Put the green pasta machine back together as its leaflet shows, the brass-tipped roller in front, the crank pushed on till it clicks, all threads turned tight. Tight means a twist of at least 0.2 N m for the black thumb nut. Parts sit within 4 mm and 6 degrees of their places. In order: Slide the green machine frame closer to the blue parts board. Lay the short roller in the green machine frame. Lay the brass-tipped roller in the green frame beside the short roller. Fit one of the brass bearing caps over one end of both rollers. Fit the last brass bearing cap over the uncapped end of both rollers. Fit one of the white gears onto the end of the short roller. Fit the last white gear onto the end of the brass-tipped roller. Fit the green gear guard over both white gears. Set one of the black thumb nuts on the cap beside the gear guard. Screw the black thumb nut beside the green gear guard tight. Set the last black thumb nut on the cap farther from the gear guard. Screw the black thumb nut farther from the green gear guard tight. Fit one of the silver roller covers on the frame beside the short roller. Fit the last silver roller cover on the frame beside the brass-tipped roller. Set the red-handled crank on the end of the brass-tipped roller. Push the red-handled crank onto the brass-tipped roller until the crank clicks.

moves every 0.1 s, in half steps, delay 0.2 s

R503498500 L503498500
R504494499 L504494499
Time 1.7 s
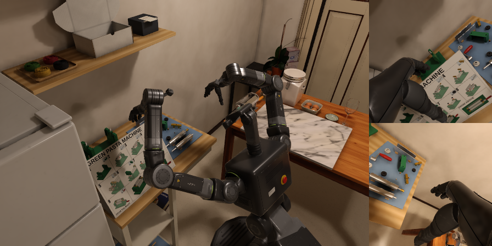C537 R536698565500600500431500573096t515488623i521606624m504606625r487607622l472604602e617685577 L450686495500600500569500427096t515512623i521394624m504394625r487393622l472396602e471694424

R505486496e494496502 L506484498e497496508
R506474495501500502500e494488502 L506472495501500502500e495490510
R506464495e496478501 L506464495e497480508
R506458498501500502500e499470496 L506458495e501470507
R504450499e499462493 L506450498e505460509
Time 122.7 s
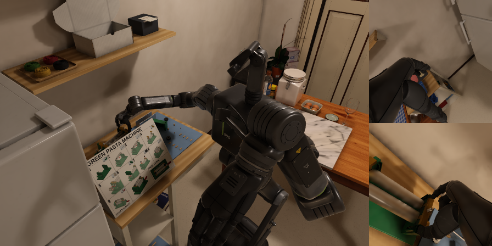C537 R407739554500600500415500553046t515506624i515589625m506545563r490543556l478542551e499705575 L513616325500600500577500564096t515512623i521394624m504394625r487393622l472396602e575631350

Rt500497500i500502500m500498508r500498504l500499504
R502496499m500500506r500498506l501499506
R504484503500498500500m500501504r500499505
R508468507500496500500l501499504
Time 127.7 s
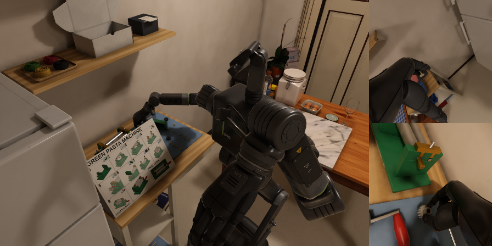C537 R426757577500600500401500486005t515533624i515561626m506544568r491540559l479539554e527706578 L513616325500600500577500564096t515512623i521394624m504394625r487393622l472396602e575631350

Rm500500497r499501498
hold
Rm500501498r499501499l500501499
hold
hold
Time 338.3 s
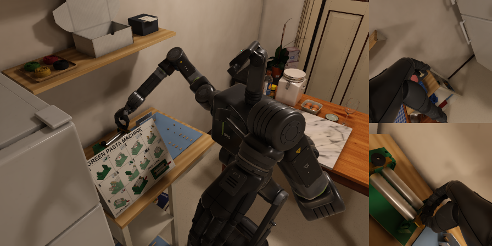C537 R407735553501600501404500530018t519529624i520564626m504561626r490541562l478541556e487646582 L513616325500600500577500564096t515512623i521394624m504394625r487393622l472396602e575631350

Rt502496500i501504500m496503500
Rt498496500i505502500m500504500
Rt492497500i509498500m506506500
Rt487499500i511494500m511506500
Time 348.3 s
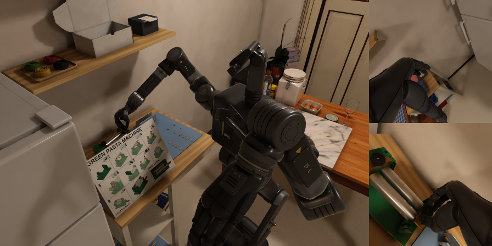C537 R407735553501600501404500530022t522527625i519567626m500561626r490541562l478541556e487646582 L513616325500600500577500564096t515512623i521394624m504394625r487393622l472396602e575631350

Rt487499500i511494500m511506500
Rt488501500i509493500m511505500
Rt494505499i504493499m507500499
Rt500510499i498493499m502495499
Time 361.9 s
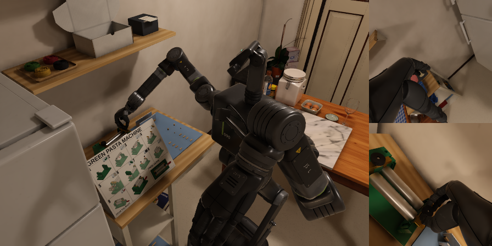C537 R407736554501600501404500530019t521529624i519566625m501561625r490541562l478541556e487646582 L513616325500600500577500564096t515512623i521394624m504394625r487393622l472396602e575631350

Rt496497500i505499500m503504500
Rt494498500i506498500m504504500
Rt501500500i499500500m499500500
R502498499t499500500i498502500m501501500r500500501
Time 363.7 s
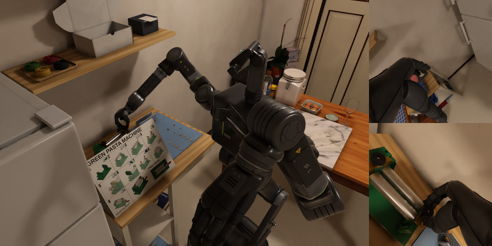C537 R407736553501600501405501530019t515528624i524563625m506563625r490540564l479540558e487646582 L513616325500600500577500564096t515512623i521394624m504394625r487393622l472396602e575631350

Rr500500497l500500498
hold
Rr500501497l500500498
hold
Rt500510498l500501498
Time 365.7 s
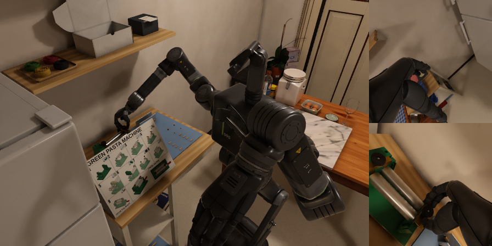C537 R407736553501600501405500530028t512524624i529565625m507569626r490541560l479540554e487646582 L513616325500600500577500564096t515512623i521394624m504394625r487393622l472396602e575631350

Rt502511499i497494499m500493499r500500501
Rt505514498i495493499m498491499
Rt507511498i496495499m498492498r500500501l500500501
Ri496496499
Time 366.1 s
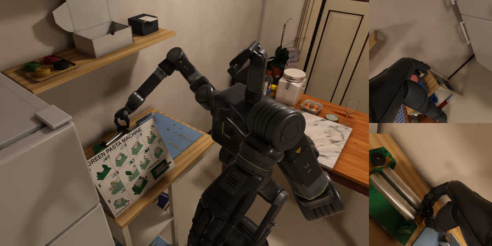C537 R407736553501600501405500530018t507529624i530559625m513567626r490541561l478540555e487646582 L513616325500600500577500564096t515512623i521394624m504394625r487393622l472396602e575631350

Rt507510498i496497499m497493498r500500501
Rt508510497i495497498m496492497
Rt508511497i495498498m495492498
Rt508511497i494497498m495491498
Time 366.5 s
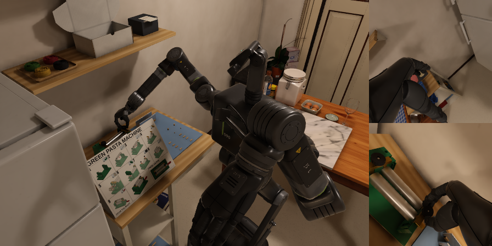C537 R407736553501600501404500530017t509530625i528559625m512565626r490541562l478540556e487646582 L513616325500600500577500564096t515512623i521394624m504394625r487393622l472396602e575631350

Rt508512497i494497498m496491498
Ri495496498m497491497
Rt505513496i496495498m498491497
Rt503500500i498501500m498498500
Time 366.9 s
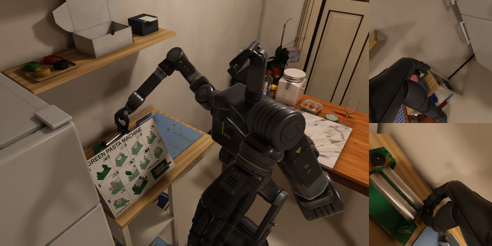C537 R407736553501600501404500530019t516529625i522563625m505563626r490541562l478540556e487646582 L513616325500600500577500564096t515512623i521394624m504394625r487393622l472396602e575631350

Rt503497500i500504500m496501500
Rt502495500i501505500m496502500
Rt499496500i504502500m499504500
Rt493497500i508499500m505506500
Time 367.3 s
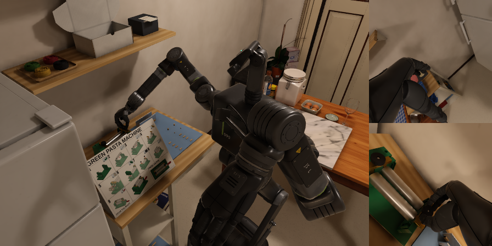C537 R407736553501600501404500530020t521529625i518566625m501562626r490541562l478540556e487646582 L513616325500600500577500564096t515512623i521394624m504394625r487393622l472396602e575631350

Rt488499500i511494500m511506500
Rt487500500i510493500m512505500
Rt492503500i505493500m508501500
Rt498509499i499493499m503495499
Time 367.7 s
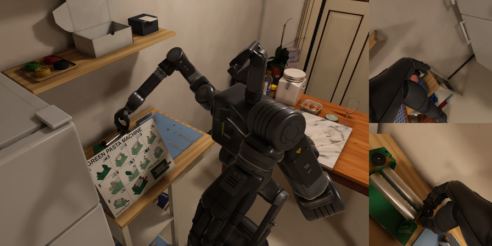C537 R407736553501600501404500530028t515525625i527567625m505568626r490541562l478540556e487646582 L513616325500600500577500564096t515512623i521394624m504394625r487393622l472396602e575631350

Rt503514498i495492498m499491498
Rt504514497i494493498m498491498
Rt507510498i496496499m498492498
Ri496497499
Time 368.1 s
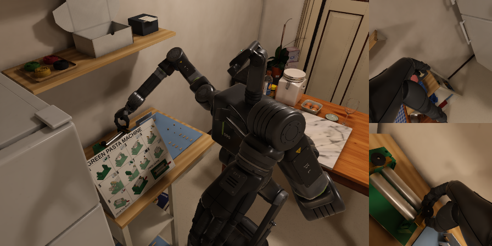C537 R407736553501600501405501530017t508530624i530558625m512566625r490541562l478540556e487646582 L513616325500600500577500564096t515512623i521394624m504394625r487393622l472396602e575631350

Rt508510498i496498499m497492498
Rt508510497i495498498m495492497
Rt508511497i495498499m494491498
Rt508512497i495497499m495491498
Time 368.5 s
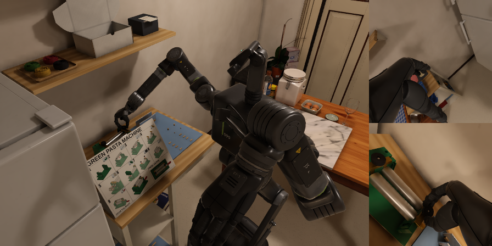C537 R407736553501600501404500530017t510530625i527559625m512566626r490541562l478540556e487646582 L513616325500600500577500564096t515512623i521394624m504394625r487393622l472396602e575631350

Rt507512497i495497499m496490498
Rt507513496i495496498
Rm499491497
Rt504498500i499503500m497499500
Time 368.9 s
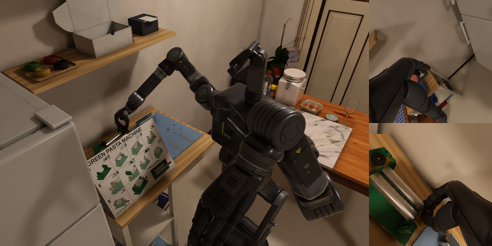C537 R407736553501600501404500529019t516529625i522563625m505563626r490541562l478540556e487646582 L513616325500600500577500564096t515512623i521394624m504394625r487393622l472396602e575631350

Rt504496500i500506500m496502500
Rt502496500i502505500
Rt496496500i506501500m502505500
Rt490498500i510496500m508506500
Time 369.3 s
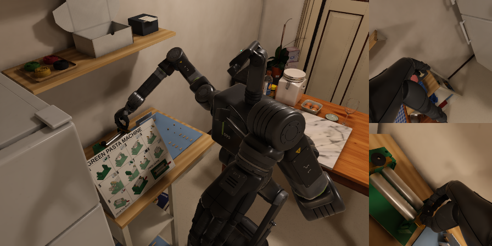C537 R407736553501600501404500529021t521528625i519567625m500562626r490541562l478540556e487646582 L513616325500600500577500564096t515512623i521394624m504394625r487393622l472396602e575631350

Rt487500500i511493500m512506500
Rt490502500i507493500m510502500
Rt496506499i501493499m505498499
Rt502512498i496492498m501493498
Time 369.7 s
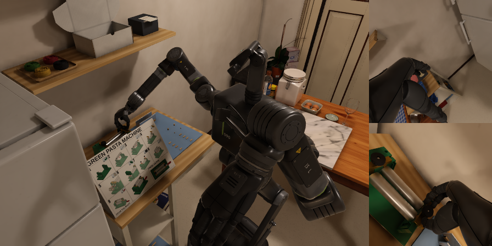C537 R407736553501600501405500530027t512525625i529565625m507569626r490541562l478540556e487646582 L513616325500600500577500564096t515512623i521394624m504394625r487393622l472396602e575631350

Rt504514498i494492498m498491498
Rt506511498i496495499m498492498
Rt507510498i496496499
Rt508510498i496497499m498493498
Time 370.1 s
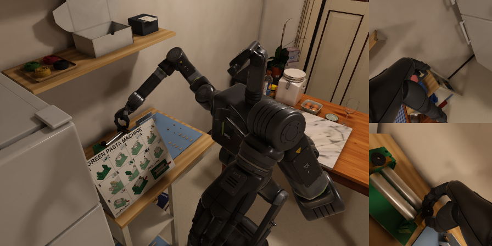C537 R407736553501600501404500530016t508531624i529558625m512566625r490541562l478540556e487646582 L513616325500600500577500564096t515512623i521394624m504394625r487393622l472396602e575631350

Rt508510498i495497499m496492498
Rt509511497i495497498m495492498
Rt510511497i494497498m495491498
Rt511512497i494497498m495491498
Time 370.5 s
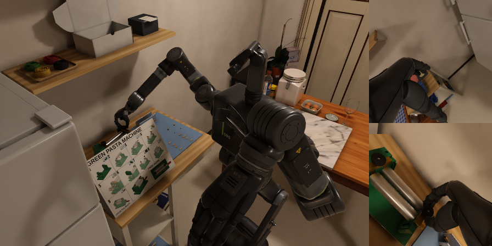C537 R407736553501600501404500529018t509530624i526561625m510565626r490541562l478540556e487646582 L513616325500600500577500564096t515512623i521394624m504394625r487393622l472396602e575631350

Ri495496498m496491497
Rt510513497i496496498m497491497
Rt507510498i498496499m499494498
Rt508503499i500500499m498498499
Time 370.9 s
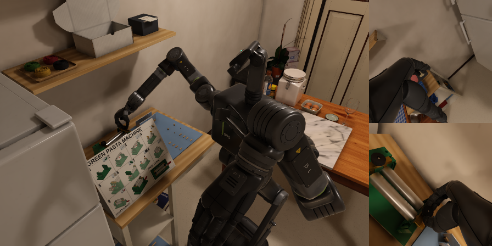C537 R407736553501600501404500529018t513529625i520564625m504562626r490541562l478540556e487646582 L513616325500600500577500564096t515512623i521394624m504394625r487393622l472396602e575631350

Rt509497500i501505500m496502500
Rt509496500m497503500
Rt503497500i502503500m499504500
Rt497497500i504500500m503504500
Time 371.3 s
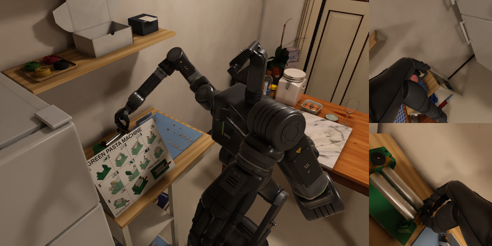C537 R407736554501600501404501529022t519527625i519567625m500562626r490541562l478540556e487646582 L513616325500600500577500564096t515512623i521394624m504394625r487393622l472396602e575631350

Rt494498500i506498500m504504500
Rt499500500i501500500m500499500
Rt501500500i499501500m500501500
Rt498499500i499502501m504503500r500500502l501499502
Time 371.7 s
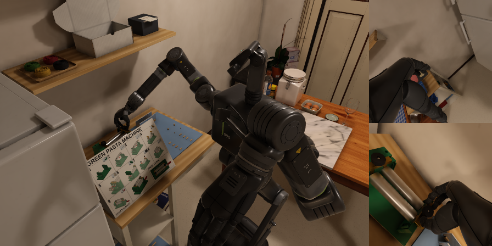C537 R407736553501600501405500530028t517524625i524568625m502567626r490541562l478540556e487646582 L513616325500600500577500564096t515512623i521394624m504394625r487393622l472396602e575631350

Rr500499503l501499503
Rt497501500i501499501m503501500r500500502
R502500499i501498500m501500500r500500502l500500502
R503502501t499504500i500496500m501496500
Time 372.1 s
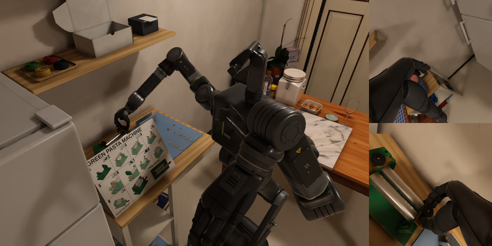C537 R407736553501600501405500530031t516524625i523570626m506569626r490540565l479539558e487646582 L513616325500600500577500564096t515512623i521394624m504394625r487393622l472396602e575631350

Rt500506500i500493500m501494500
Rt500506500i500493500
R502498499t500503500i500493500m500494500
Rt500506498i499495498m499497498
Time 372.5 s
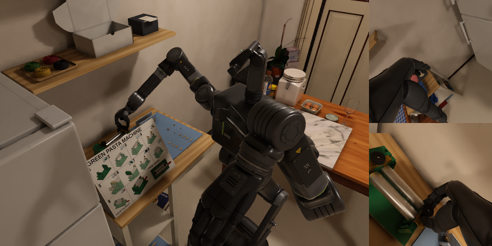C537 R407736554501600501404500530021t515528625i524565626m507565626r490540566l478539560e487646582 L513616325500600500577500564096t515512623i521394624m504394625r487393622l472396602e575631350

Rt501516495i498491497m499493497r500500498l500500498
Rt502525491i498487495m499490495r500500497l501500497
Rt503526490i498486495m500489495r500500497
Ri498485495m500488495r500500497l501501497
Rr500500497
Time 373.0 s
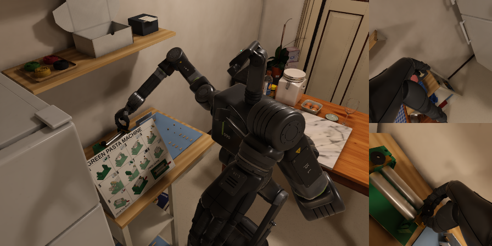C537 R407736554501600501405500530018t514530624i524563626m506562625r490540564l479539558e487646582 L513616325500600500577500564096t515512623i521394624m504394625r487393622l472396602e575631350

Rr500500497l500500498
Rr500500497l500500498
R501496497500502500500
R501496497500514500500r500501497l500501498
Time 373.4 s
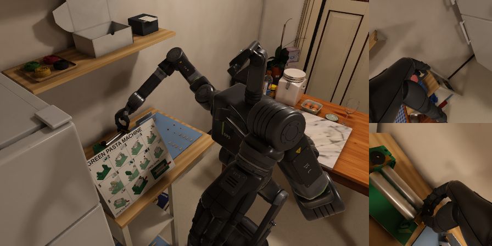C537 R407736554501600501405500530017t515530624i525563626m507562625r490540561l479540555e487646582 L513616325500600500577500564096t515512623i521394624m504394625r487393622l472396602e575631350

R501496497500528500500
R501496497500534500500
R502496499500536500500t506525491r499501499l500501499
R502496499502536499500
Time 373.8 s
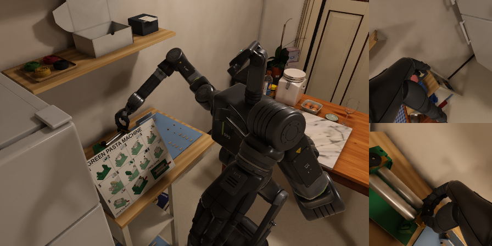C537 R407736554501600501408500538017t513530624i525562626m507562625r490541558l479541552e486647582 L513616325500600500577500564096t515512623i521394624m504394625r487393622l472396602e575631350

R502496499502536499500
R502496499500536500500t510526491r500501499
R503496501500534500500
R503496501500526500500
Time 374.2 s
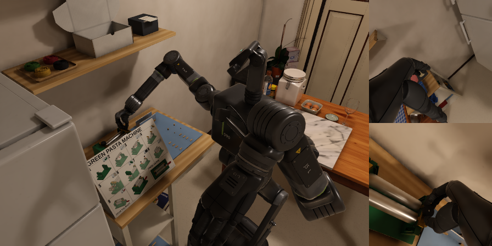C537 R407736554501600501420500559017t510530624i525561626m507563625r490542557l478542552e482650580 L513616325500600500577500564096t515512623i521394624m504394625r487393622l472396602e575631350

R503496501502518499500t512526491m498487494
R503496501502514499500
R503496501500512500500t514526490i496487495
R503496501500512500500
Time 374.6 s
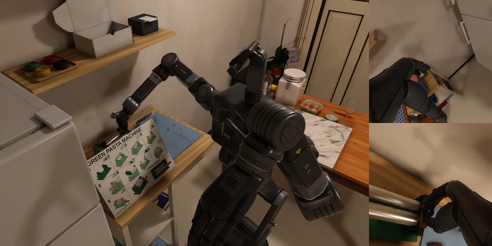C537 R407736554501600501431500573017t510530624i525561625m507563625r490542556l478542551e480652579 L513616325500600500577500564096t515512623i521394624m504394625r487393622l472396602e575631350

R503496501500514500500
R503496501500514500500
R503496501500512500500
R505498502502512499500
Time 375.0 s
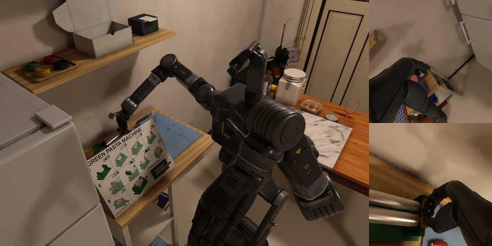C537 R407736553501600501437500578017t512529624i524561626m506563625r490542556l478542551e478653578 L513616325500600500577500564096t515512623i521394624m504394625r487393622l472396602e575631350

R505496502502512499500
R505496502500512500500
R505496502500512500500
R505496502501510502500
